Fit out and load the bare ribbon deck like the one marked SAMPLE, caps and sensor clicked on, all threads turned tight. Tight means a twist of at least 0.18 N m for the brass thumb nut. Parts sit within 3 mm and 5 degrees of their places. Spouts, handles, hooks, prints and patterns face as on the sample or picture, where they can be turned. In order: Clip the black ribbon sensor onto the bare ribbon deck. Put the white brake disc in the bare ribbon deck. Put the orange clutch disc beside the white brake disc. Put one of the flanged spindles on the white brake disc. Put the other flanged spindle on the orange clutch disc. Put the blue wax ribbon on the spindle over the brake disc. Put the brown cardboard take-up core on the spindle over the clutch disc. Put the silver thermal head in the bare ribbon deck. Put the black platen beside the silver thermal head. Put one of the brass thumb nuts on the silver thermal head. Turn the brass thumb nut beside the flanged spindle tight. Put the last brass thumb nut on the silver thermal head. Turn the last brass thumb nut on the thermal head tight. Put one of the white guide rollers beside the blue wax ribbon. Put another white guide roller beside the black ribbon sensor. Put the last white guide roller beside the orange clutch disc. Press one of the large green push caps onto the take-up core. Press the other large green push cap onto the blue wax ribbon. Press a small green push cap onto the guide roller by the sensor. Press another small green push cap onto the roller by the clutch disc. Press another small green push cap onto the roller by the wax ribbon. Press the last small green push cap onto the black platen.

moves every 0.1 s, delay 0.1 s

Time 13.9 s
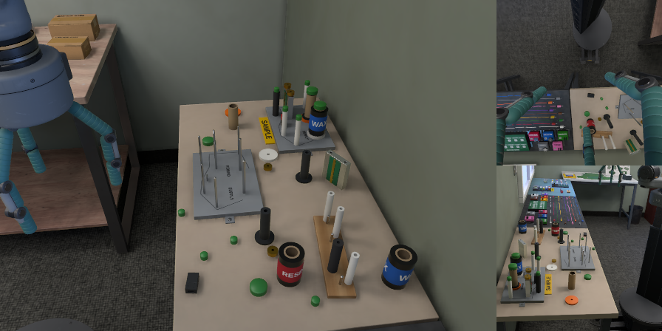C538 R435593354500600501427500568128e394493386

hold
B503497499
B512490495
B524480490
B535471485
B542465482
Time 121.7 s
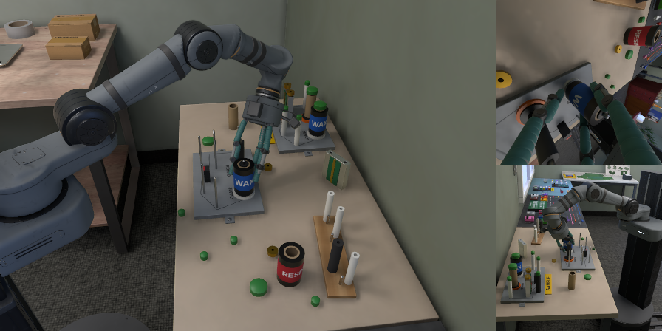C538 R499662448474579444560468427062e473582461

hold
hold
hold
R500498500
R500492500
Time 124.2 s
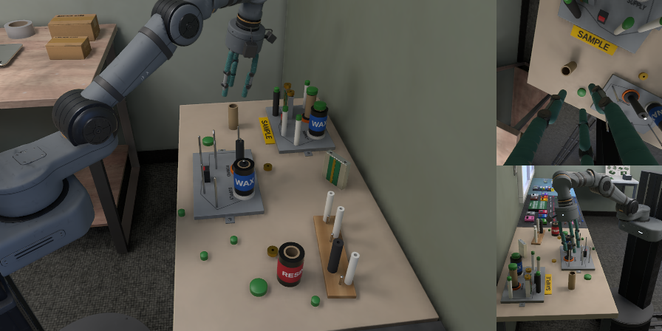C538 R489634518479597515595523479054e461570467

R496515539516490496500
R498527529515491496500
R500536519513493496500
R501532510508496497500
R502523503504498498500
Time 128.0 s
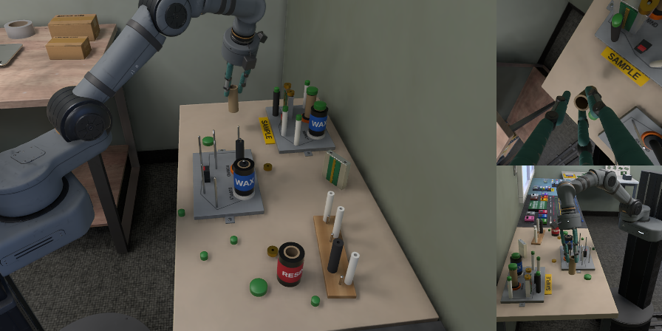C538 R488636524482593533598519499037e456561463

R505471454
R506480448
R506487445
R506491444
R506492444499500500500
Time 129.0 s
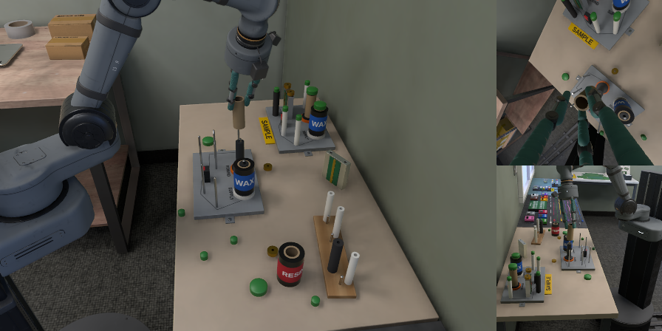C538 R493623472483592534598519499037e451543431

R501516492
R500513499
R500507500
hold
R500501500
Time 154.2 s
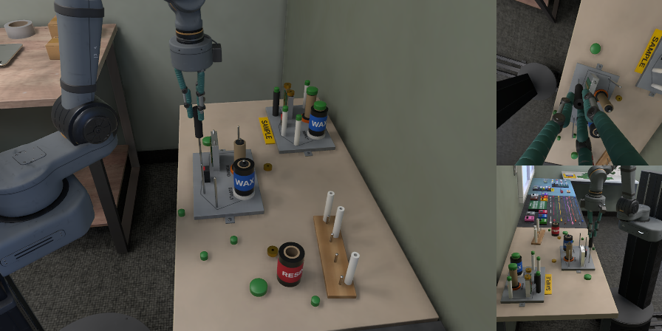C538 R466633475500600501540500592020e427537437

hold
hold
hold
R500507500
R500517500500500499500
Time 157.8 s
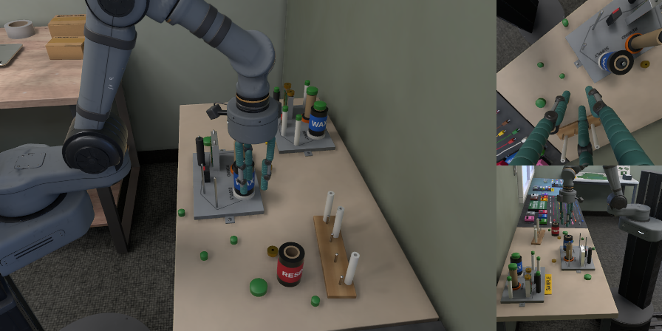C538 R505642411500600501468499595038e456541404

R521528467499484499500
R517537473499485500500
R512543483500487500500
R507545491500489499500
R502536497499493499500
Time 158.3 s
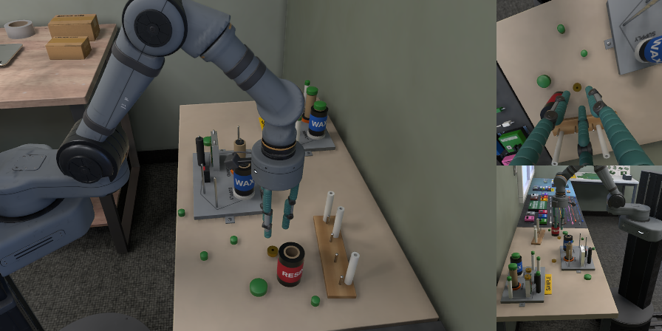C538 R515661396499600501444499583038e472549396

R500523500
R499510501500499499500
R499503501
hold
hold
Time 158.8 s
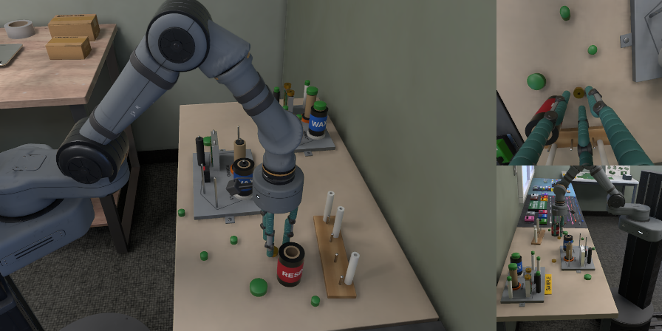C538 R515669396500600500440500580038e475552396

hold
hold
R499506499500501500500
R499513499500501500492
R499515500
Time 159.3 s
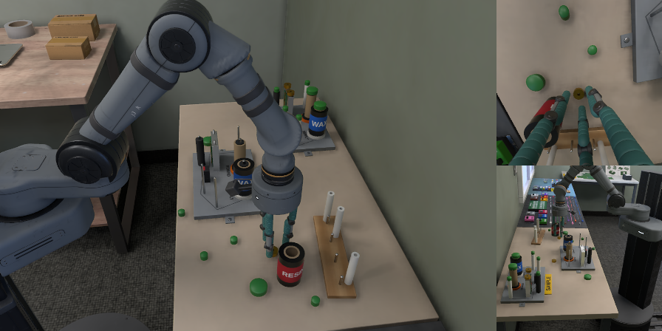C538 R514672396500600500440500580038e477553396

R500513500
R499507500
R500502500
R500500500
R500500500500500500483
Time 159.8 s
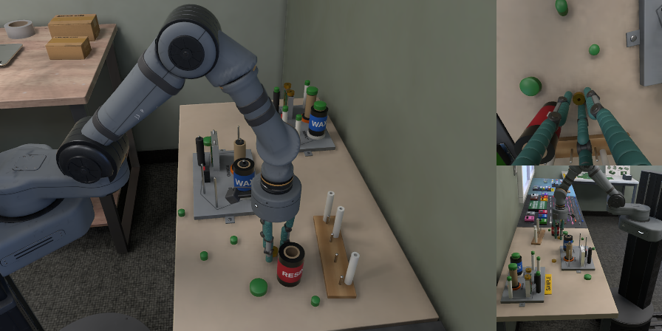C538 R514675396500600500441500580030e478555396

hold
R500501500
hold
hold
hold
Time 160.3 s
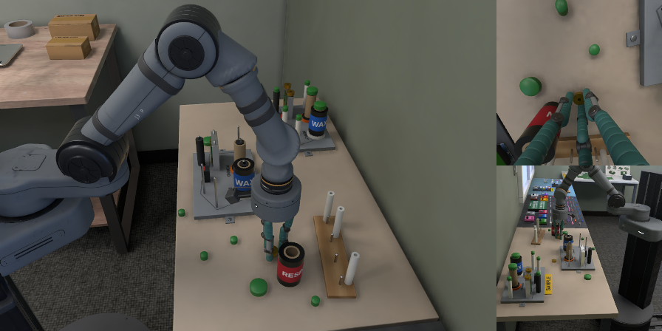C538 R514675396500600500441500580024e479555396

hold
hold
R501492500
R500481500500498500500
R499466501500493500500
R498454503500488500500
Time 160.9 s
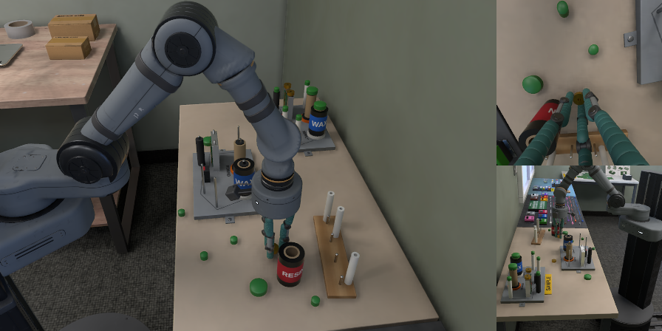C538 R514670396500600500439500579024e474551396

R496450509500485501500
R492453517500482501500
R488462524500481501500
R485470529500481501500
R483479535500480501500
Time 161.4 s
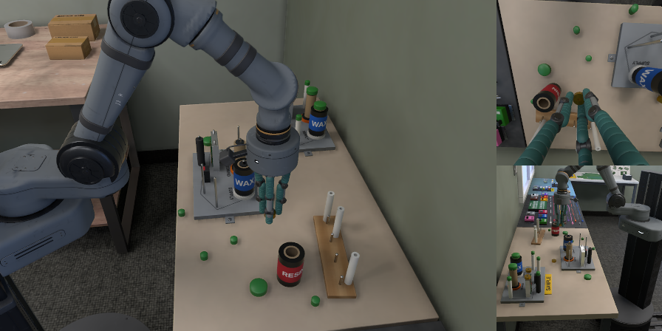C538 R510647404500600500418500557024e459542400

R481485539500480501500
R479491541500481501500
R478495543500481500500
R478497544500481500500
R478497545500481501500
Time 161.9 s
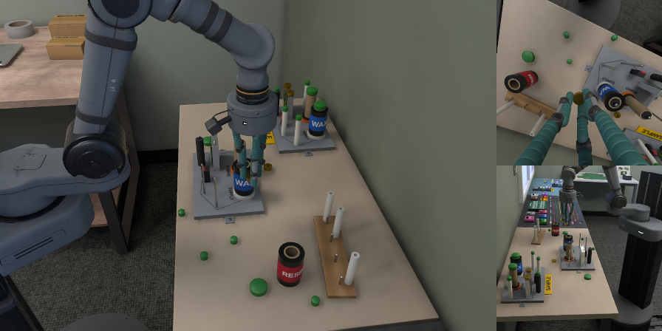C538 R500641425500600500403500524024e450539410

R478497545500481501500
R478497544501481501500
R477497544501481500500
R477497545501481500500
R477497545500481500500
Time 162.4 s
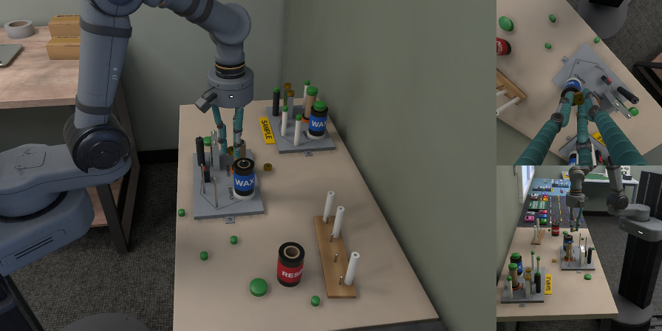C538 R488639449500600500401500488024e445538421

R478498544500481501500
R481502538501483501500
R485507531501485500500
R491512518501489500500
R497516507501494500500
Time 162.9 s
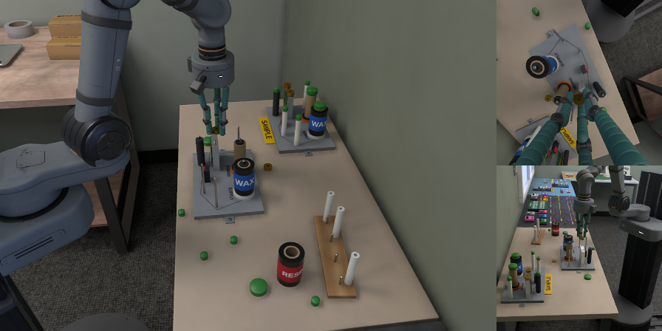C538 R478640469500600500409499458024e443540431

R500513501
R501507499
R500502499500500500500
hold
hold
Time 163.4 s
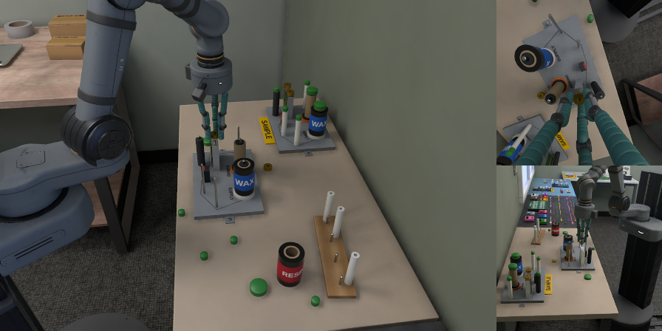C538 R478645470499600500411499455024e444541432

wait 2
R500501500
R499502500
R499504499
R499505499
R500505499
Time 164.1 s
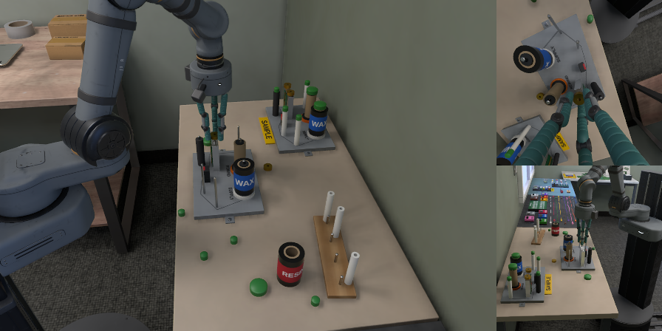C538 R477646469499600500411499455024e445541433

R500505500
R500505500
R500505500
R499504500
hold
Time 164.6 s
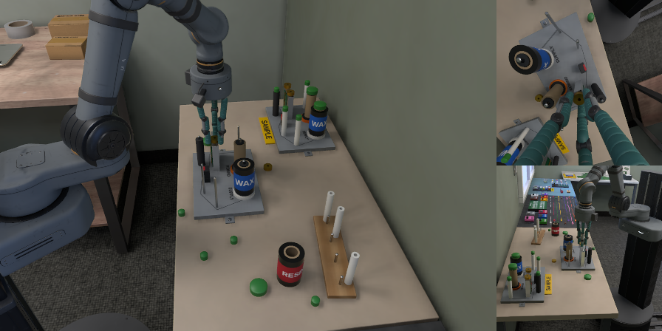C538 R477649469499600500411499455024e445541433

hold
R500501500500521500500
R500501500500543500500
R500501500500552500500
R500501500500553500500
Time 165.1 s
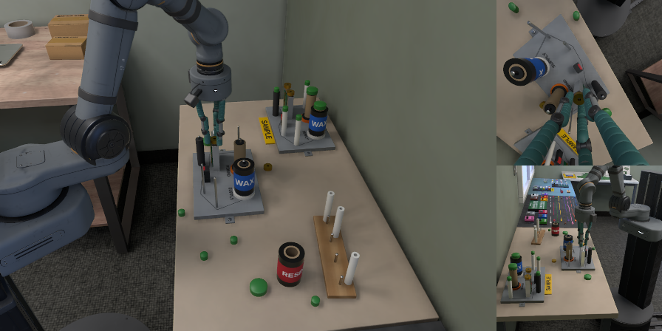C538 R477649469499600500400499493024e445541435

R500501500500553500500
R500501500500553500500
R500501500500553500500
R500501500500553500500
R500500500500553500500
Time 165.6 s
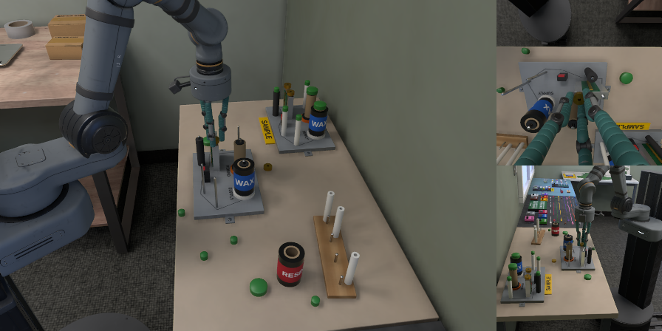C538 R477649469500600500438500579024e442541437

R500500500500553500500
R500500500500553500500
R500500500500552500500e499500502
R500500500500552500500
R501500500500553500500
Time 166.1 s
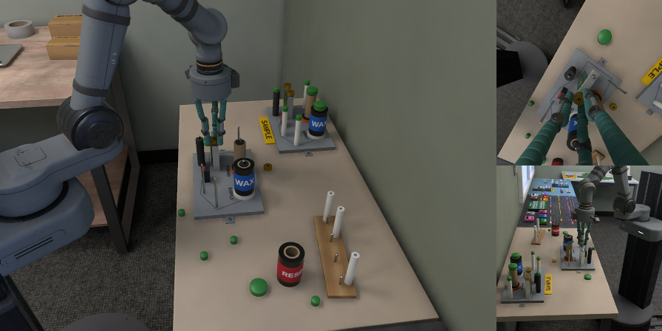C538 R477649469500600500530500595024e441541439

R500500500500553500500
R501500500500552500500
R501500499500552500500
R501500499500552500500
R501500499500552500500
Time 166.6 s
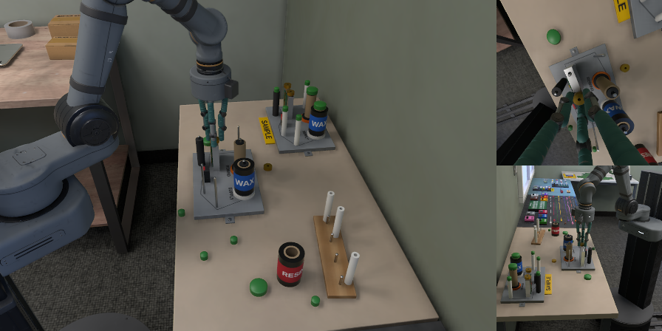C538 R477649469500600500596501529024e439541442

R501500499500553500500
R501500499500553500500
R501500499500549500500
R501500499500531500500
hold
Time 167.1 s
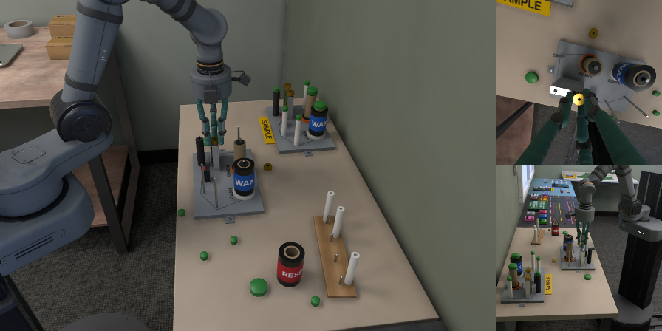C538 R477649469499600500581501441024e437542444

hold
hold
R500500500
hold
hold
R500500500500500500500
R500500500500500500510
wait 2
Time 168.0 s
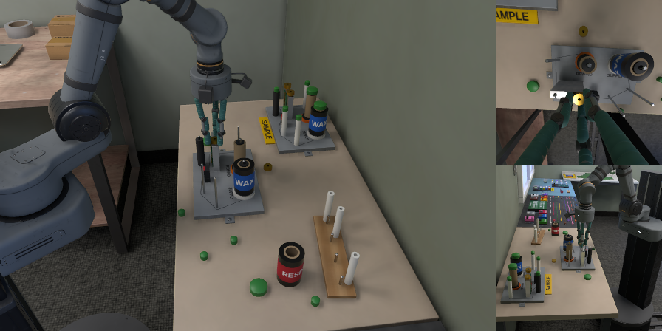C538 R477649469499600500579501438030e437542444

hold
R500500500500492500500
R501500500500471500500
R501500499500453500500
R500500499500445500500
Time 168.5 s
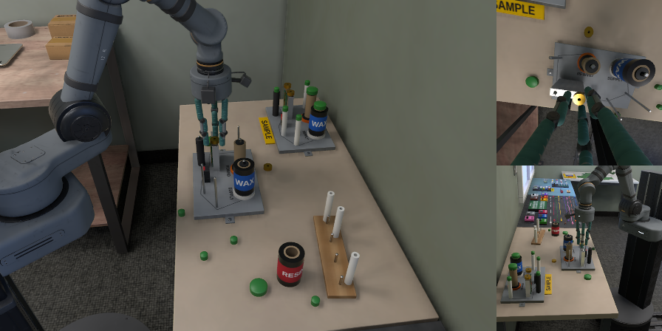C538 R477649469499600500593501463034e438541443

R500500500500444500500
R499500500500444500500
R500500500500445500500
R500500500500445500500
R500500500500445501500
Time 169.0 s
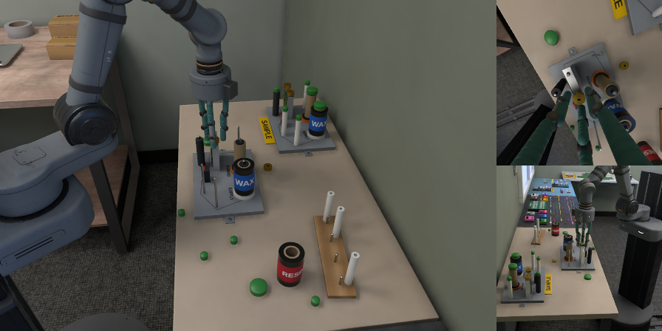C538 R477649469500600500580500560034e439541441

R500500500500445501500
R500500500501445501500
R500500500501444500500
R500500500500444500500
R500500501500445500500
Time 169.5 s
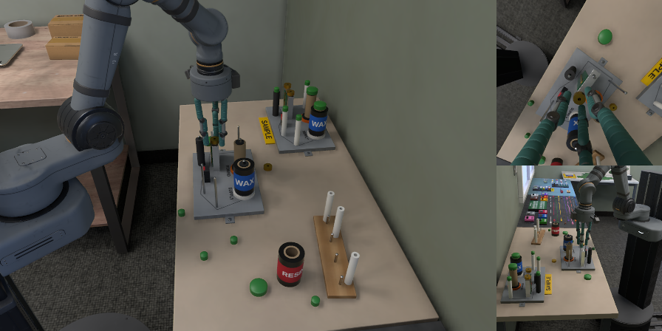C538 R477649469500600500480500598034e442541438

R500500501500445500500
R500500500500445500500
R500500500500445500500
R500500500500444501500
R500500500500444501500
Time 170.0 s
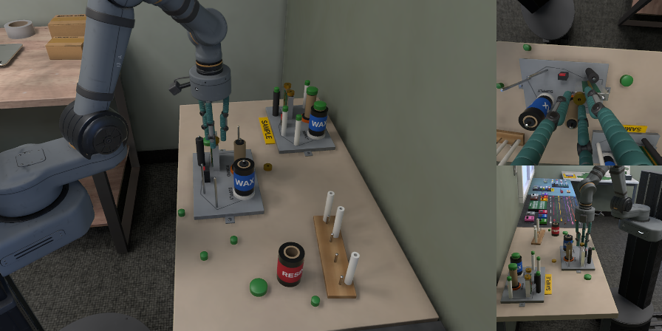C538 R477649469500600500406500534034e444541435

R500500500500445500500
R500500500500445500500
R500500500500445500500
R500500500500445500500
R500500500500444500500
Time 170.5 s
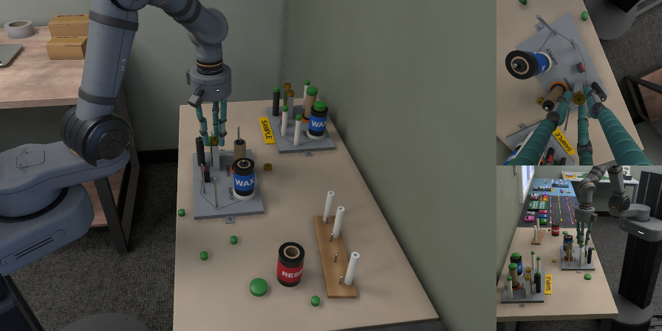C538 R477649469500600500416500445034e446542433

R500500500500444500500
R500500500500445500500
R500500500500453500500
R500500500500474500500
hold
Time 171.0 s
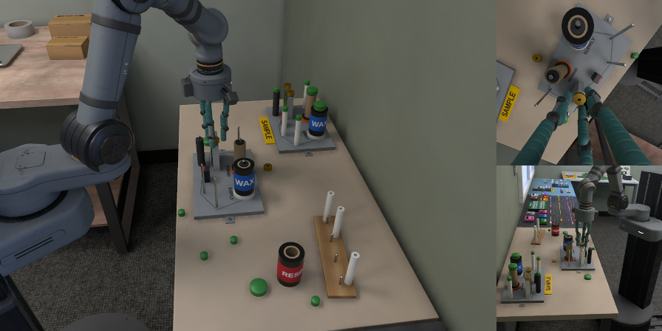C538 R477649469500600500494500400034e447542431

hold
R500500500500500500480
hold
hold
hold
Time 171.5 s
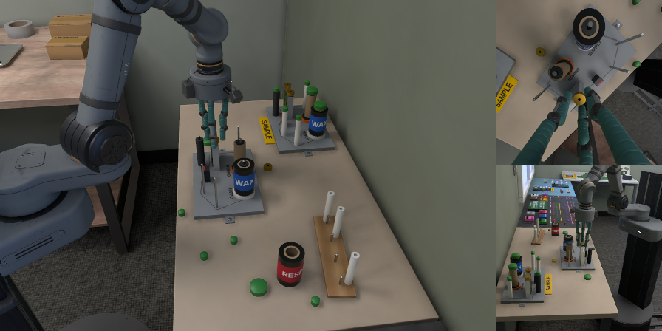C538 R477649469500600500496500400026e447542431

R500500500
hold
R500500500500502500500
R500500500500519500500
R500500500500540500500
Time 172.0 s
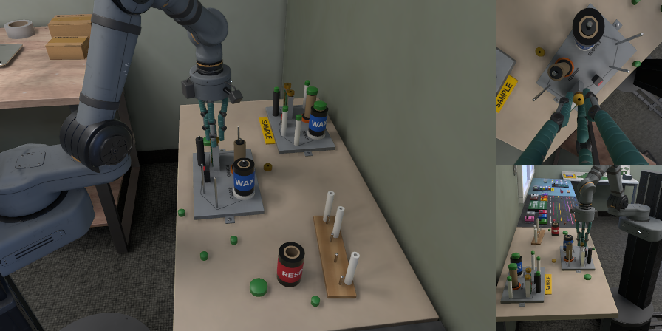C538 R477649469500600500492500400024e447542431

R500500500500551500500
R500500500500554500500
R500500500500555500500
R500500500500555500500
R500500500500555500500
